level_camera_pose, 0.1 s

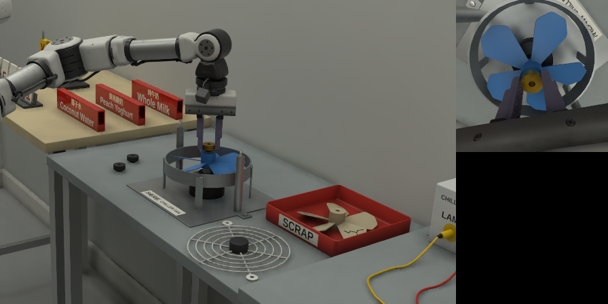R -16 543 1623, 0 100 0, -100 0 -3, 27. Camera 667, 2 33 94, 100 -5 0
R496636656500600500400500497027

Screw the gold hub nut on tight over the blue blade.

R496636656500600500409500542018
